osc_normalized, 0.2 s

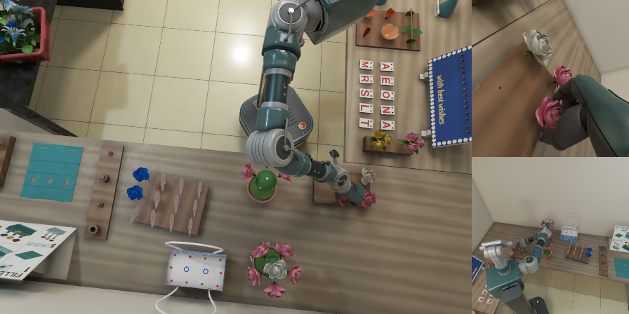R 571 -128 57, 25 -17 -95, 56 83 -1, 21, tips 15 21 124, 15 69 125, 6 43 72, -10 40 64, -21 39 58. Base. Camera 467 -546 1238, -20 11 -97, 49 87 0

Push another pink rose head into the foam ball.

[0.002, -0.002, 0.108, 0.000, 0.000, 0.000, 0.91, -0.005, -0.006, 0.006, 0.000, 0.000, 0.000, 0.000, 0.001, -0.012, 0.000, 0.000, -0.010, -0.002, 0.000, -0.008, 0.000, 0.000, 0.000]
